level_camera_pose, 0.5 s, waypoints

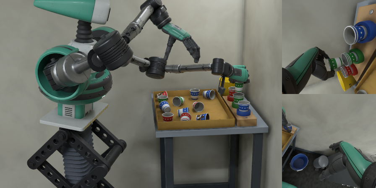R 134 361 1485, 0 100 0, 96 0 -28, 96, tips 15 -12 123, 21 106 124, 4 106 125, -13 107 122, -28 104 102. L 446 587 1884, 14 53 84, -99 0 17, 24, tips 15 -20 124, 15 -75 126, 6 -43 68, -10 -41 61, -22 -40 55. Base. Camera 748, -1 32 95, 100 4 0
R533590621500600500596500472096t500500500i500500500m500500500r500500500l500500500 L612647721514553584401500517024t500500500i500500500m500500500r500500500l500500500 B500500500

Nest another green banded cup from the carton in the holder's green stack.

L612647720515552584402499518022t500499500i500502500m500500504r500501502l500501503
